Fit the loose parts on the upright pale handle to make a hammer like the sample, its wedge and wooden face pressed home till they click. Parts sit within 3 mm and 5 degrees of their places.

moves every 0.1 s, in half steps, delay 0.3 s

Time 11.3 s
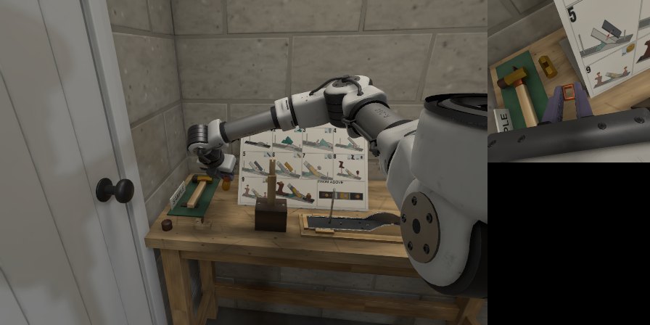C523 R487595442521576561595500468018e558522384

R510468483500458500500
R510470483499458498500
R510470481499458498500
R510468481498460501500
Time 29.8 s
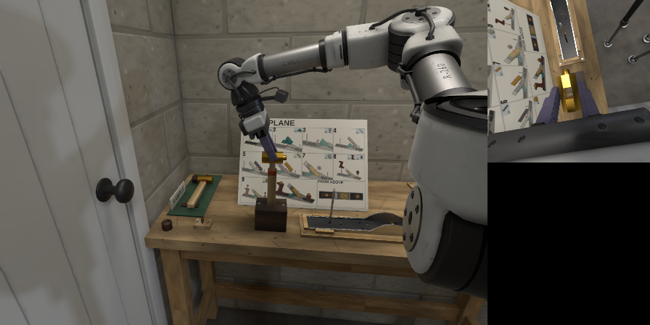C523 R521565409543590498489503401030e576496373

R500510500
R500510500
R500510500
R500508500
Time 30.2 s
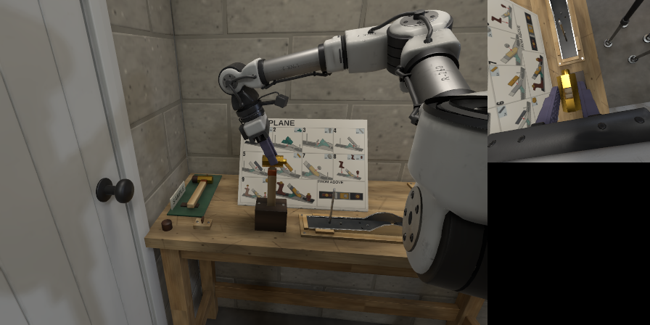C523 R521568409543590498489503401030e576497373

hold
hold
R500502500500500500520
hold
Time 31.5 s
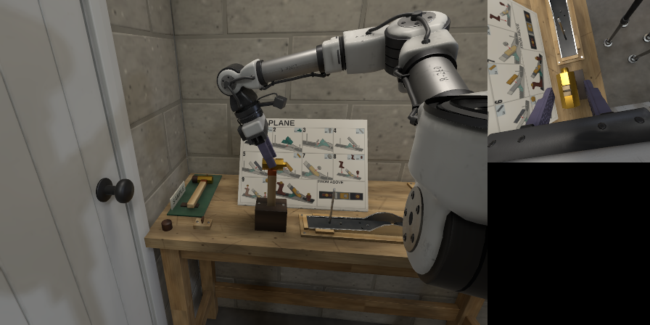C523 R518565409543590499490503401050e573496373

R457526495504462493500
R460534496504460493500
R459534494506460492500
R459534494506460492500
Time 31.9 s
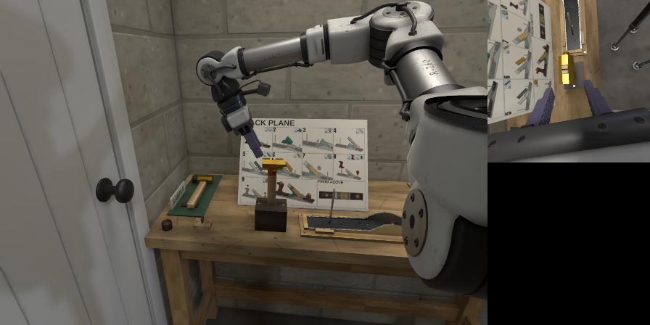C523 R508562408546588510510506401050e565494374

R459532494506460492500
R459532494504460493500
R459532494504460493500
R459534494504460491500e477530514
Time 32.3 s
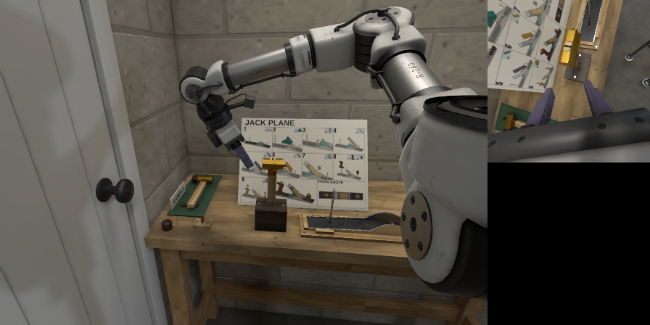C523 R500568407546585526538508408050e559496376

R459534494506460492500e483546521
R457534495506462492500e482540517
R459532494506462492500e478522510
R457532493504460493500
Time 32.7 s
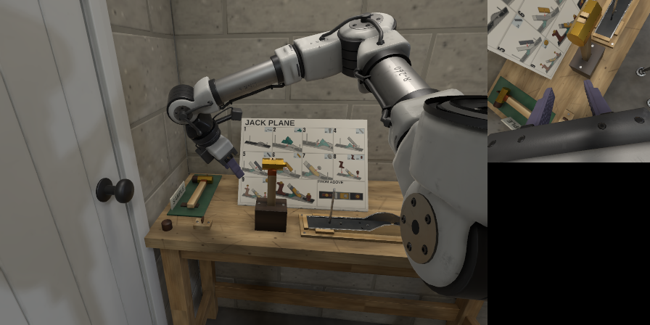C523 R492575406541582541562508422050e554502379

R457532493504460493500
R457534493504460493500
R457534493506460492500
R455534493506460492500
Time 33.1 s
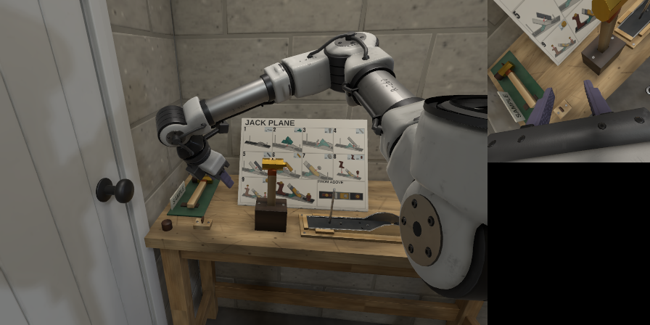C523 R483581404532578554581507442050e549505380

R455534493504460493500
R455538493504462493500
R463546499504466493500
R470554506503474495500
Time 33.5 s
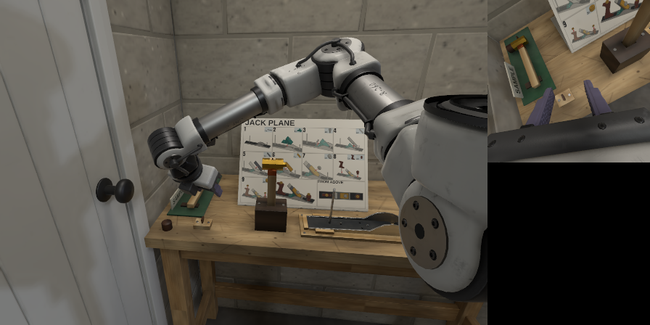C523 R475588403520574564594504467050e544508381

R485550512501484498500
R495540512
R500522508
R501510504
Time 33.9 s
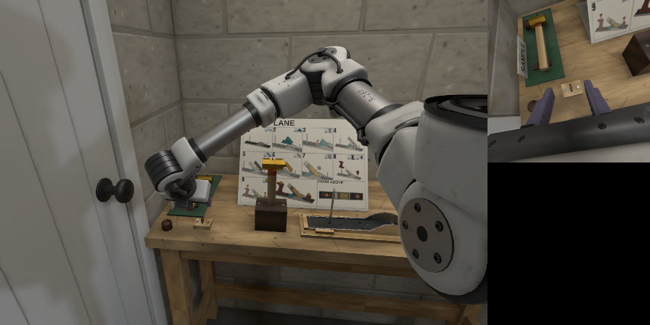C523 R468598403509573568599500487050e540513382

hold
hold
hold
R504518509502500499479
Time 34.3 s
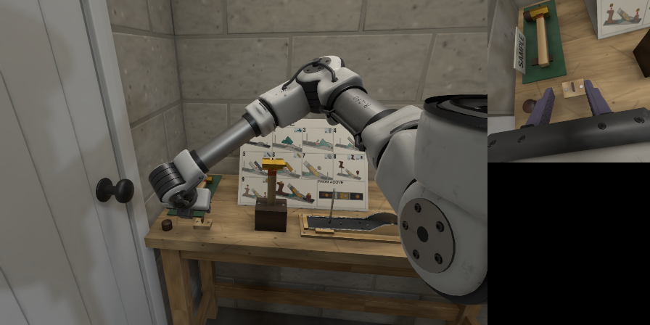C523 R468602404508572569599500489050e540515382

R507538519
R508548525
R508542523
R506532517
R505522511
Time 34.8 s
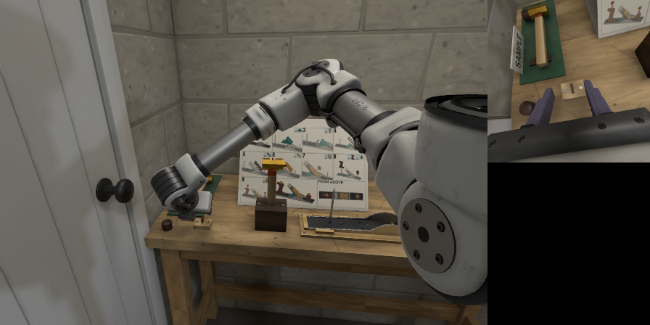C523 R468607407508572569599500489050e539519383

R501512504
R502504501500502500500
hold
R500500500
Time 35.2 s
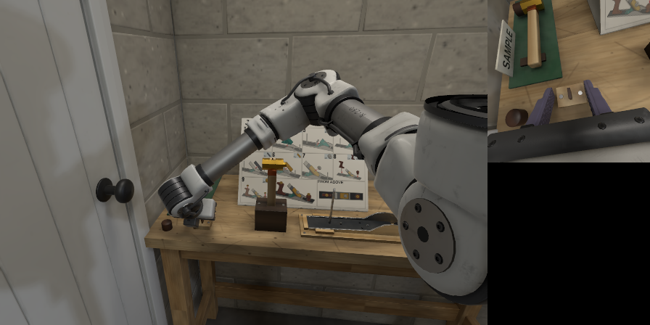C523 R469613410508572569599500489049e540522384

hold
hold
hold
R500500500500500500471
hold
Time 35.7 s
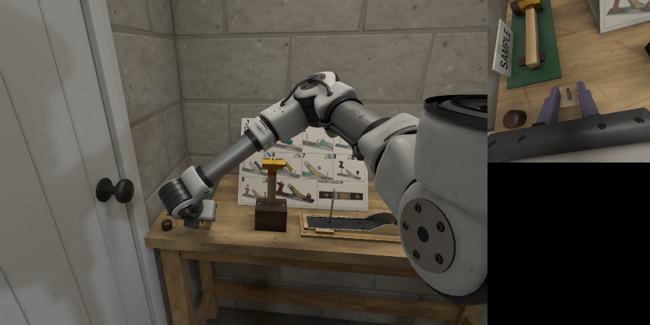C523 R469613410508572569599500488029e539522383

hold
hold
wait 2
R500488500
R500468500e503472495
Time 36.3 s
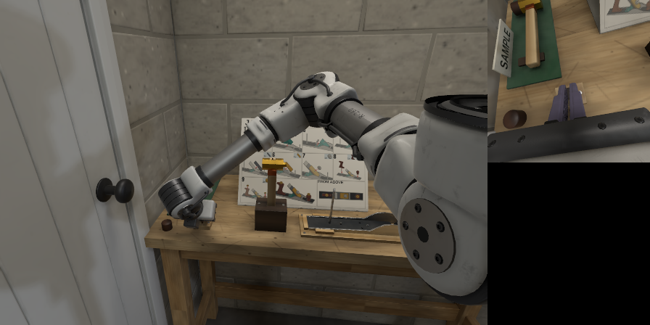C523 R469613410508572569599500488004e539522384

R508440500
R522418498
R541408500e566448493
R558410501e587466494
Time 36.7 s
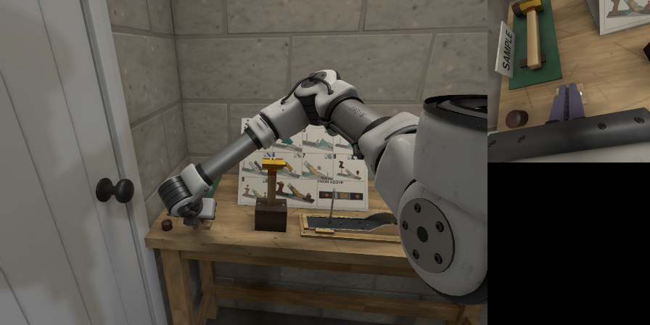C523 R470611410508572569599500488004e540520383

R569416503e602488494
R573418502e602486488
R571418502e601492484
R571416502e595488477
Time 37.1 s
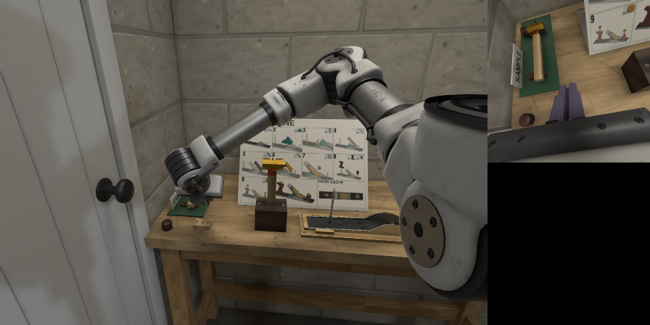C523 R478591410508572569599500488004e557510381

R569416503e593502476
R569414503e587490469
R573418502e585478459
R579426500e584474451
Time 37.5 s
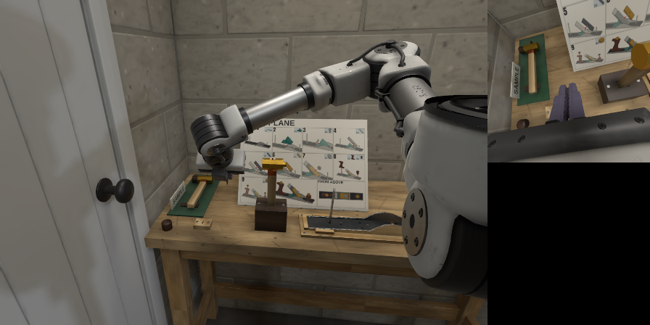C523 R491577410508572569599500488004e572508379

R581444500499500498500e586510459
R579468500e582528464
R564492500
R543508499
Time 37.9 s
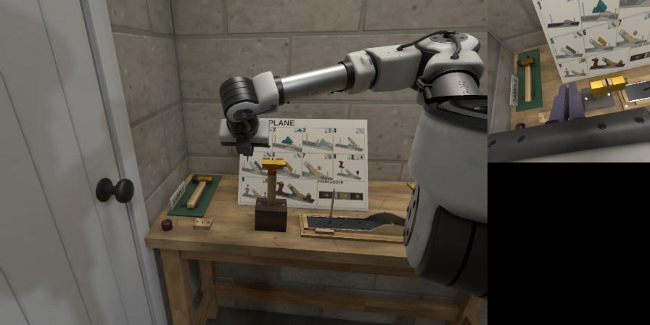C523 R507559411508572569599500488004e594505369

R522514498
hold
hold
R500500500
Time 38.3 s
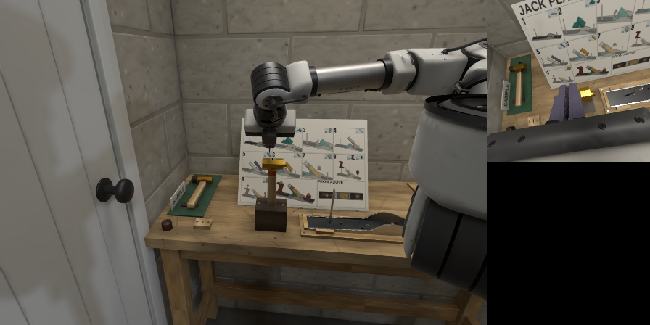C523 R518557410508572569599500489004e604509364

hold
R500502500
R501506502502500499500
R503508503
R503510503
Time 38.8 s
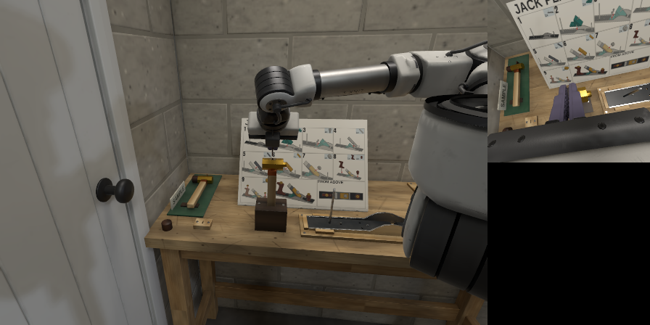C523 R519558411508572569599500488004e604509364

R501512502
R500514500
R500514500
R500512500
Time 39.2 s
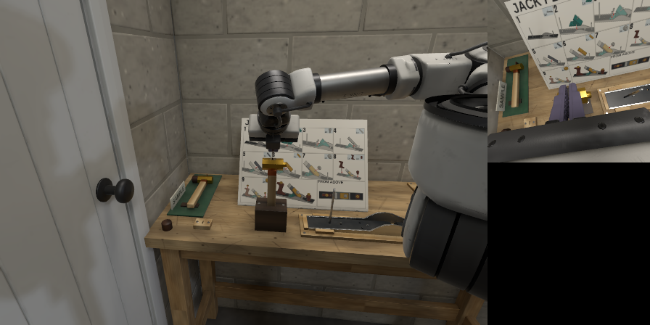C523 R519560411508571570599500488004e604510365

R500512500
R500512500
hold
hold
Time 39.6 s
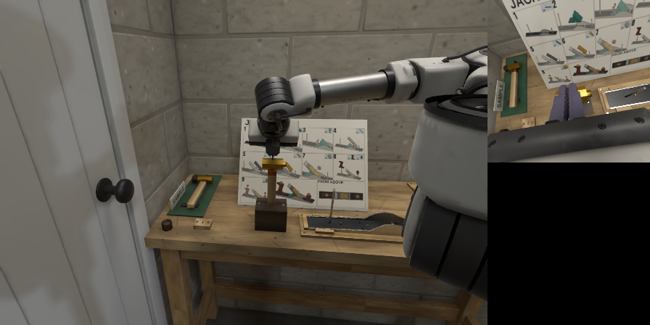C523 R519563411508571570599500488004e604511365

hold
R500510500
R500518500
R500524500
R501530502
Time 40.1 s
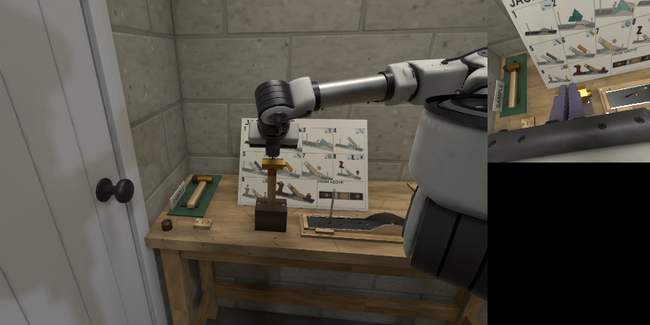C523 R519563411508571570599500488004e604512365

R501530502
hold
R501516502
R502506501
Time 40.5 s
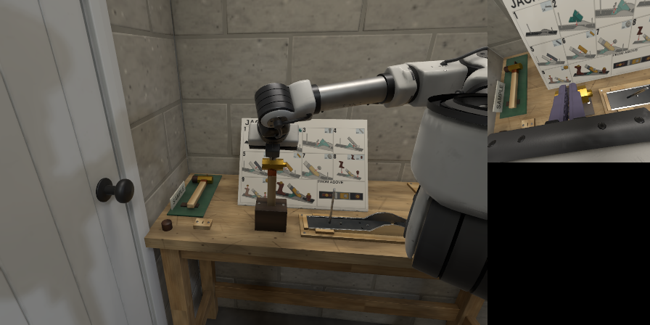C523 R519564411508570571599500488004e604512366

R501498502
R500492500
R500492500
hold
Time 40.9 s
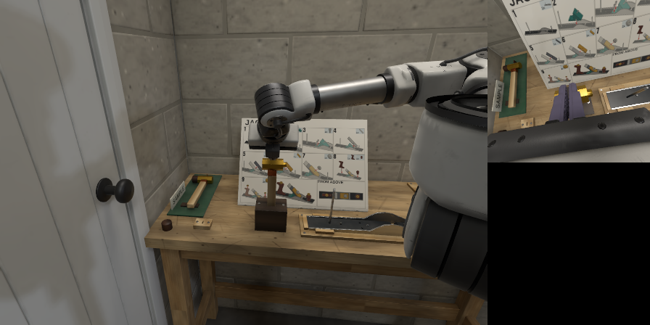C523 R519564411508571570599500488004e604512365

hold
R500496500
hold
R500498500500500500540
R499500498500500500540
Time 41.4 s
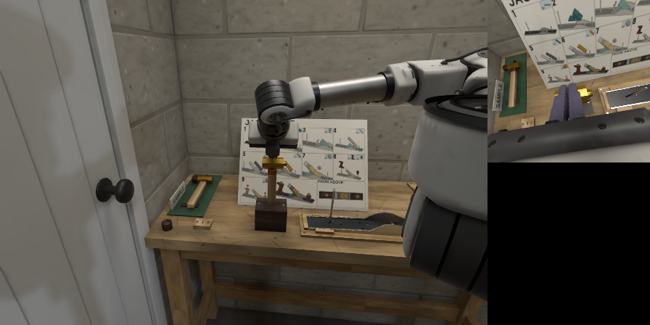C523 R519563411508571569599500488004e604512365

R499500498500500500540
R499500498500500500540
R502500499500500500540
R502502499500500500533
R496494491
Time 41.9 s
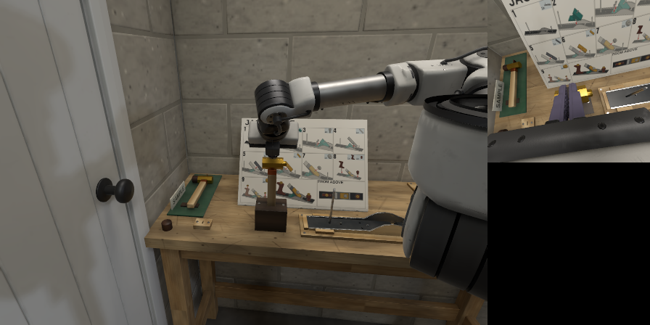C523 R519563411508571570599500488013e604512365

R487478474
R463476460500494500500
R429494456500482500500
R402524465500474500500
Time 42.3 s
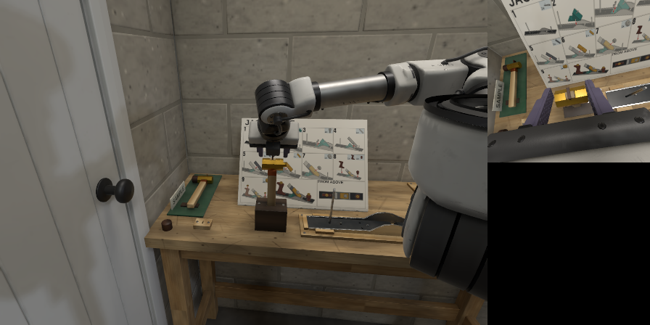C523 R519562410508571569599500488054e603511365

R392550481500470500500
R391564495500468500500
R393570501500468500500
R396574504501470502500
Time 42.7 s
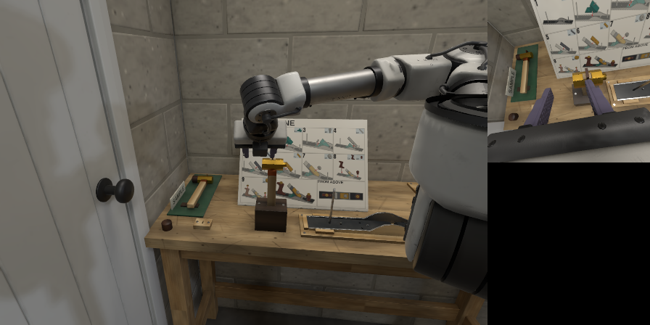C523 R507562403501571570600500498054e596510370

R396576506501470502500
R397576510500470500500e433542528
R397574510502468499500e436538523
R397572508502466501500
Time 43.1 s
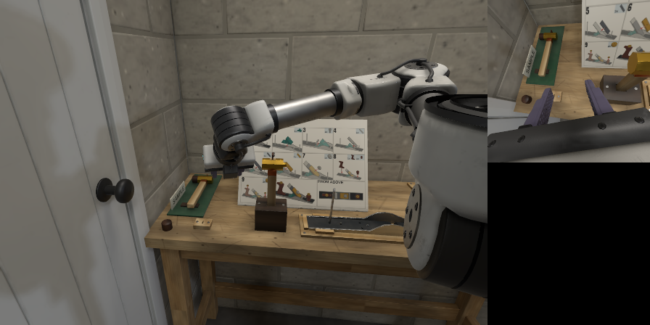C523 R483577402485571569598500521054e578520380

R396572506501464502500
R404570506500468500500
R421566506500476500500
R441556505501486502500
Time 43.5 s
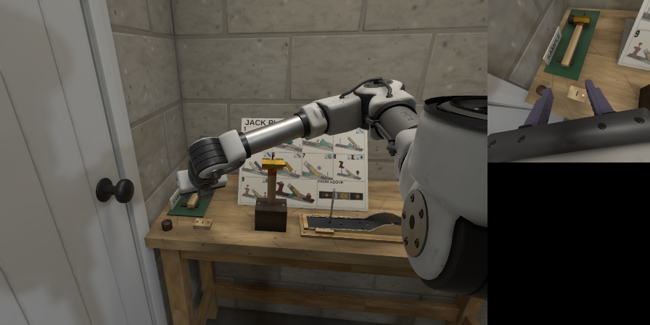C523 R463592403470571564591500542054e564529384

R460542506501494502500
R479526506
R493512504
hold
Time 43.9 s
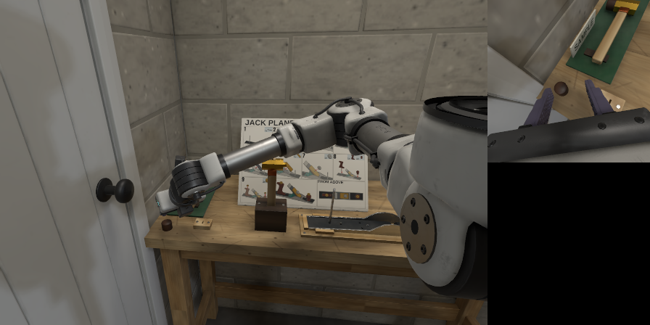C523 R449603404462571559584500554054e557535385

R500500500
hold
R499500502e498490501
R503500518e500490500
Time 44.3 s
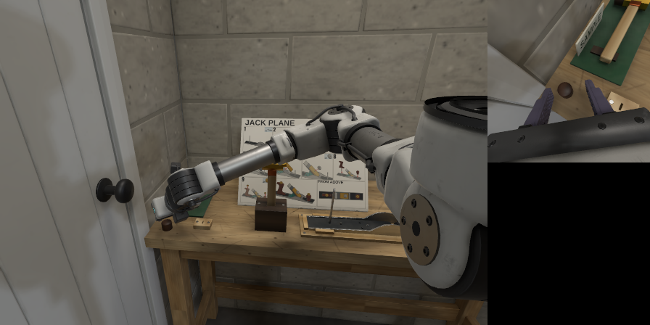C523 R446606405461571559583500555054e554538385

R500500531
R485504521
R467510498
R467532486
R483550492
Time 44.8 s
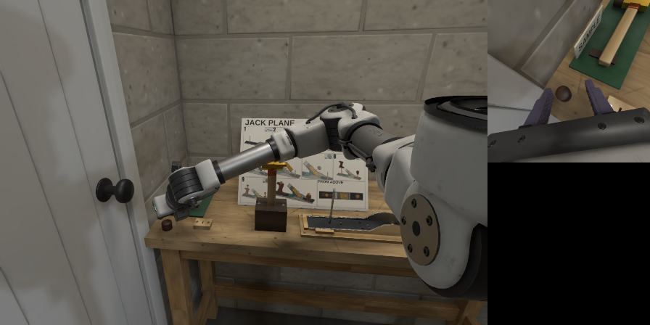C523 R446607409461571559584500555054e554537385

R497550497
R502534499
R500516500
hold
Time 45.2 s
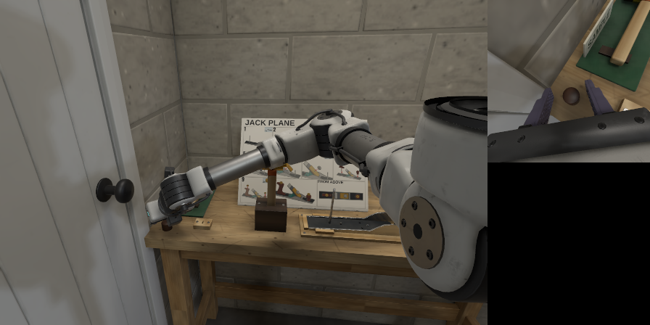C523 R441614407461571559584500555054e549543385

hold
hold
R499500498500500500460
R500500500500500500460
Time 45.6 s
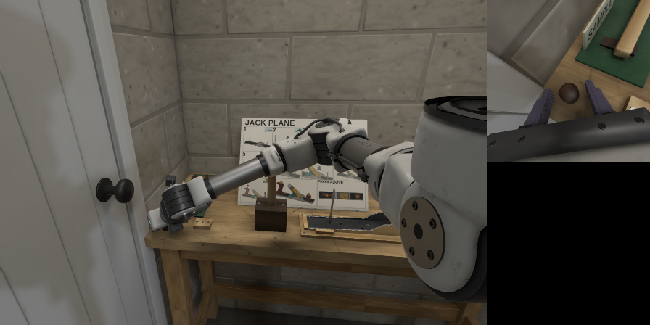C523 R441617407461571559584500555054e548545385

R500500500500500500460
hold
R500500500500500500460
R500500500500500500468
R502498499
R511480503e509478502
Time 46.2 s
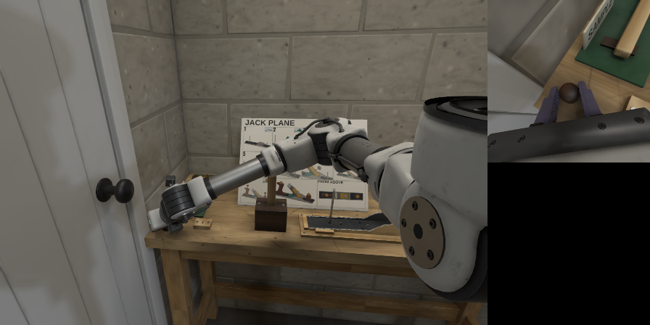C523 R441617407461571559584500555029e548545385

R522462507498502501500
R540450502490512509500
R552452493481520515500
R554458486476526521500
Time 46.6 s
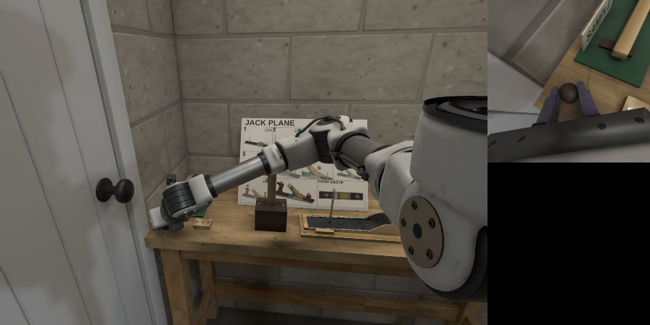C523 R442614407461571559584500555028e549544385

R551464483476526519500
R548470479476526519500
R546472478476526519500
R546474478476526521500e557510487
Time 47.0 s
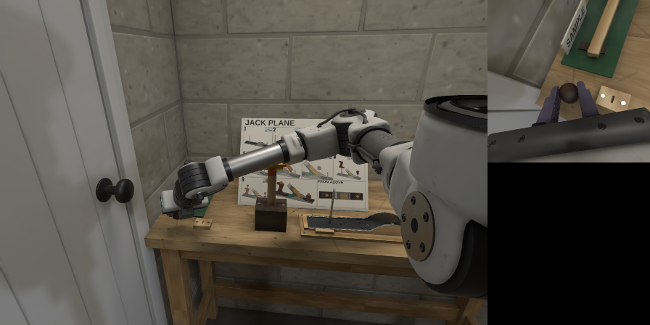C523 R453604405461574555590518540028e563541385

R544474478476526521500
R544474480476526521500
R546474480476526519500
R549476481476526519500
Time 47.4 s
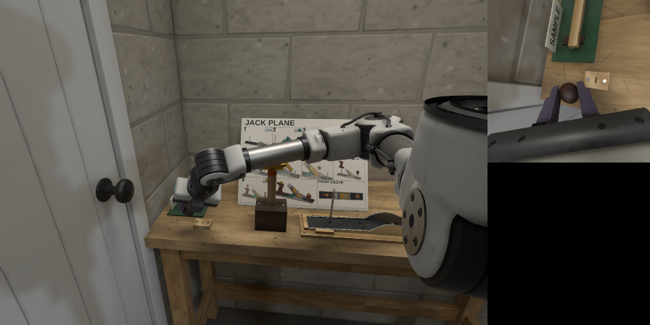C523 R463599401461578549592535519028e575543382

R549476481476526519500
R549476483476526521500
R552476485476526521500
R554476486476526521500e563516463
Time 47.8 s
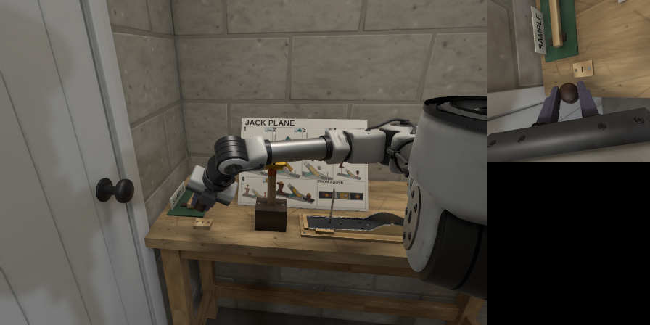C523 R472593397458580543588548495028e587547378

R554476486476524519500
R557478487476524519500
R557480489476526519500
R560480491476526519500
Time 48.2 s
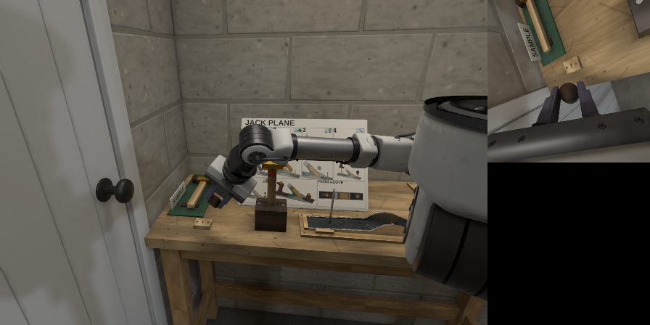C523 R483588394455581538577557472028e599551371

R560478493476526521500
R560480493476526521500
R563480494478526518500
R563480496476526519500
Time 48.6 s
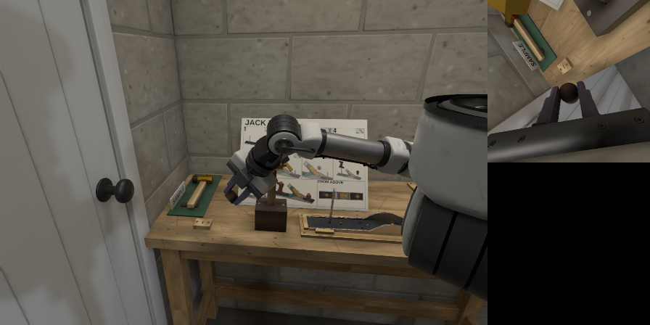C523 R494584392450580533562560449028e611556361

R565480497476526519500
R568480499476526521500
R573480502476526521500
R578480507476526521500
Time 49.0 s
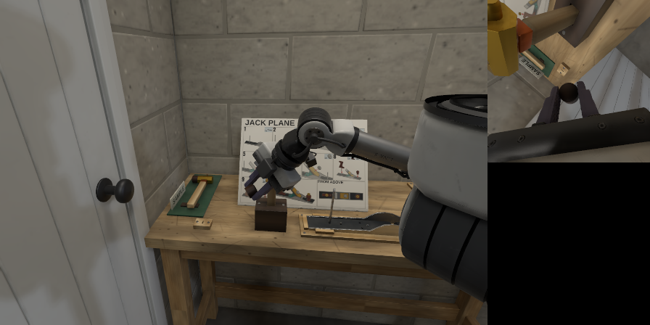C523 R507580391445578529543557430028e621562348

R582480514476526519500
R580482523476526519500
R574484532476524519500
R561486542476526521500
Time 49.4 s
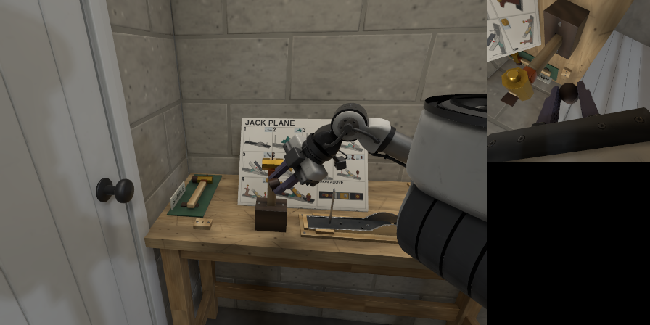C523 R522576393440575527522548415028e628567333

R546490550478526520500
R527492549480524518500
R513494544483518515500
R496496532490512509500
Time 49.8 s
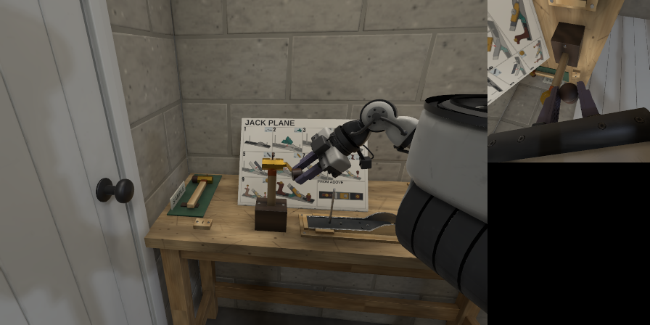C523 R534573401435571526500535406028e630569327

R485500522495506503500
R484500510
R493500504500502500500
hold
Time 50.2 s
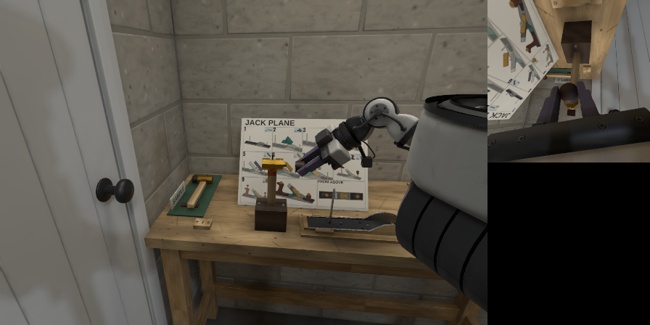C523 R535572408432569526489526404028e629569330

hold
hold
R496500499
R492498500
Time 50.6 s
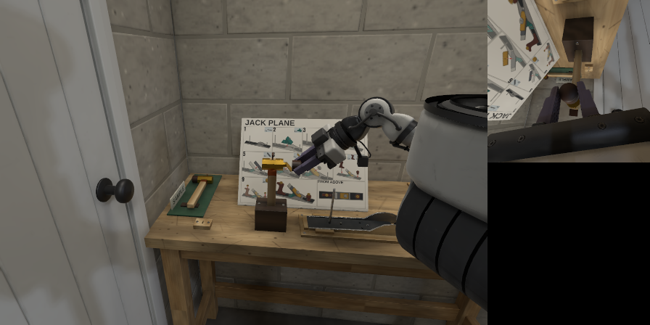C523 R534572408432569527488526404028e628569331

R489496499
R489496499499500498500
R487496499
R490498501
R492498502
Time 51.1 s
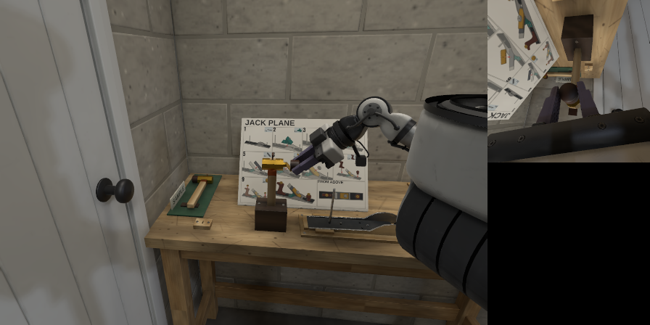C523 R532571408433569527488526404028e628568332

R492500502
R490500501
R488500501
R486500502
